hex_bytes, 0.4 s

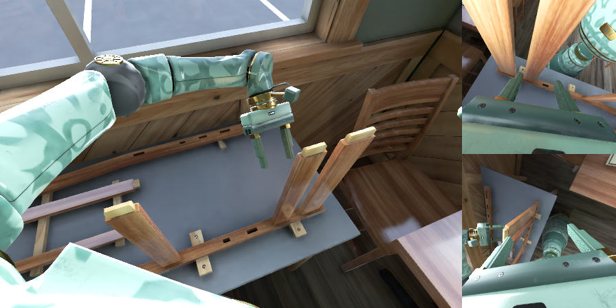R 387 233 206, -24 96 15, 75 28 -60, 110. L 109 429 309, 27 69 -67, -89 -9 -44, 64. Base. Head 17 53. Camera 1408, 0 80 60, 100 0 0

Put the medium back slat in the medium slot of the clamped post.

8008008008008008000006489CE6C38595ED5176BA800800800800800
